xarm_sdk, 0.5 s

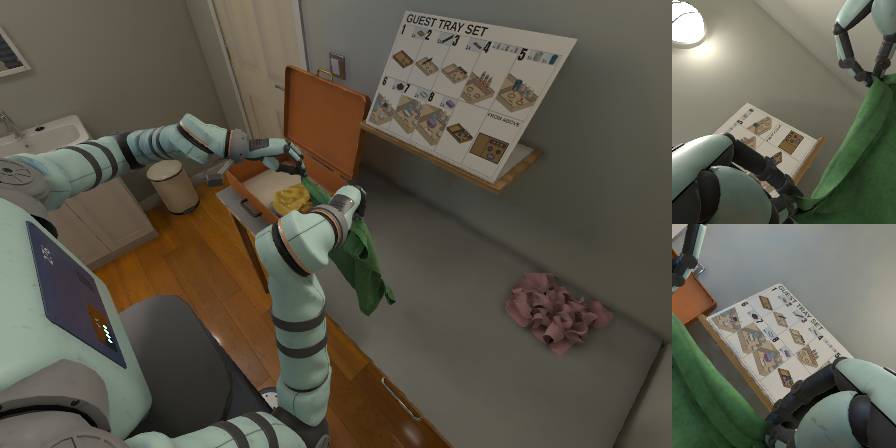R 459 -91 450, 50 14 -86, 82 25 52, 0, tips 13 38 102, 19 46 104, 7 46 104. L 461 85 449, 43 -29 -86, -72 47 -52, 0, tips 13 -46 100, 18 -50 106, 4 -35 99. Base. Camera 192 -378 836, 42 55 -72, 75 -66 -7
right.set_servo_cartesian([458.7, -91.4, 450.3, 148.9, 0.4, 106.5])
right.set_gripper_position(0)
right.move_thumb(13.4, 38.1, 101.8)
right.move_index(18.5, 46.1, 104.3)
right.move_middle(6.5, 45.6, 103.8)
left.set_servo_cartesian([460.9, 85.2, 449.0, -148.9, -0.2, -123.4])
left.set_gripper_position(0)
left.move_thumb(12.8, -45.5, 99.8)
left.move_index(18.0, -49.9, 106.0)
left.move_middle(3.7, -34.9, 99.3)
base.move(0.0, 0.0, 0.0)

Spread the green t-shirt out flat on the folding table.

right.set_servo_cartesian([406.9, -85.8, 444.8, 158.0, -0.1, 109.2])
right.move_thumb(18.3, 67.5, 82.3)
right.move_index(15.7, 23.4, 91.3)
right.move_middle(4.1, 35.5, 98.3)
left.set_servo_cartesian([406.3, 92.0, 444.2, -158.0, -0.2, -120.9])
left.move_thumb(17.9, -70.1, 81.7)
left.move_index(16.0, -21.2, 90.6)
left.move_middle(3.8, -33.9, 98.7)
base.move(-0.1, 0.2, 0.0)
